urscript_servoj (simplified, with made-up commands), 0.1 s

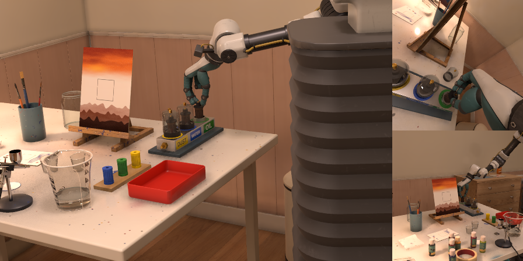R joints -9 40 89 14 -50 46, 390 -524 835, 0 0 -100, 82 -57 0, 17, tips 15 31 124, 24 63 126, 6 62 126, -10 40 66, -21 39 59. Torso joints 446. Base. Camera 205 1306 1338, 10 -95 -31, -99 -9 -6
servoj([-0.1618, 0.6928, 1.5447, 0.2402, -0.8805, 0.7965])
rq_move(210)
set_thumb([0.015, 0.031, 0.124])
set_index([0.024, 0.063, 0.126])
set_middle([0.006, 0.062, 0.126])
set_ring([-0.010, 0.040, 0.066])
set_little([-0.021, 0.039, 0.059])
set_torso([0.446])
set_base([0.000, 0.000, 0.0000])

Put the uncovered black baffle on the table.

servoj([-0.1592, 0.6866, 1.5360, 0.2363, -0.8741, 0.7924])
set_index([0.024, 0.063, 0.125])
set_middle([0.006, 0.063, 0.126])
set_ring([-0.010, 0.040, 0.067])
set_little([-0.021, 0.039, 0.060])
set_base([0.000, 0.000, 0.0001])
